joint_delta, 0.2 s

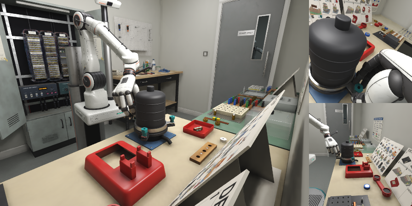R joints -20 -13 141 -66 52 107, 488 36 88, 21 13 -97, 51 -86 -1, 20, tips 22 46 177, 35 86 179, 9 87 179, -14 57 94, -30 55 84. Torso joints 465. Base. Camera 1123 -361 361, -74 61 -29, 63 77 1

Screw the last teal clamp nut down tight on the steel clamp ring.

R510486512501470485485t500503499i500498499m500498499r500500500l500500500 B500500500
